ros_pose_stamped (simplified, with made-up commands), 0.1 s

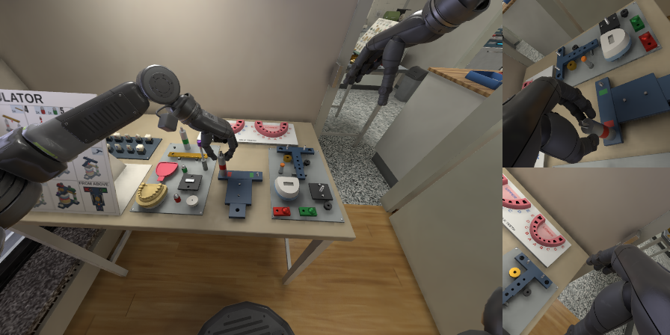R 507 -358 1107, 0 0 -100, 100 0 0, 96, tips 15 -12 123, 21 106 124, 4 106 125, -13 107 122, -28 104 102. L 539 -16 919, -1 0 -100, -5 100 0, 20, tips 13 -29 124, 24 -64 125, 6 -65 126, -10 -41 57, -22 -41 52. Base. Camera 171 -20 1250, 67 -16 -72, -20 -98 4
right_pose: {position: {x: 0.5069, y: -0.3581, z: 1.1067}, orientation: {x: -0.707, y: -0.707, z: 0.000, w: 0.002}}
right_gripper: {position: 0.0960}
right_thumb: {thumb_x: 0.0149, thumb_y: -0.0120, thumb_z: 0.1231}
right_index: {index_x: 0.0211, index_y: 0.1056, index_z: 0.1242}
right_middle: {middle_x: 0.0039, middle_y: 0.1063, middle_z: 0.1253}
right_ring: {ring_x: -0.0126, ring_y: 0.1067, ring_z: 0.1216}
right_little: {little_x: -0.0282, little_y: 0.1043, little_z: 0.1022}
left_pose: {position: {x: 0.5386, y: -0.0159, z: 0.9192}, orientation: {x: 0.023, y: -1.000, z: -0.002, w: 0.003}}
left_gripper: {position: 0.0199}
left_thumb: {thumb_x: 0.0135, thumb_y: -0.0294, thumb_z: 0.1240}
left_index: {index_x: 0.0236, index_y: -0.0637, index_z: 0.1250}
left_middle: {middle_x: 0.0057, middle_y: -0.0648, middle_z: 0.1256}
left_ring: {ring_x: -0.0099, ring_y: -0.0409, ring_z: 0.0573}
left_little: {little_x: -0.0221, little_y: -0.0409, little_z: 0.0520}
base: {forward: 0.0000, left: 0.0000, turn_left: 0.000}

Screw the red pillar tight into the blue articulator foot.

right_pose: {position: {x: 0.5069, y: -0.3576, z: 1.1069}, orientation: {x: -0.707, y: -0.707, z: 0.000, w: 0.001}}
left_pose: {position: {x: 0.5379, y: -0.0153, z: 0.9200}, orientation: {x: 0.227, y: -0.974, z: -0.001, w: -0.001}}
left_gripper: {position: 0.0216}
left_thumb: {thumb_x: 0.0136, thumb_y: -0.0290, thumb_z: 0.1240}
left_index: {index_x: 0.0236, index_y: -0.0641, index_z: 0.1249}
left_middle: {middle_x: 0.0057, middle_y: -0.0653, middle_z: 0.1255}
left_ring: {ring_x: -0.0104, ring_y: -0.0415, ring_z: 0.0569}
left_little: {little_x: -0.0219, little_y: -0.0408, little_z: 0.0521}
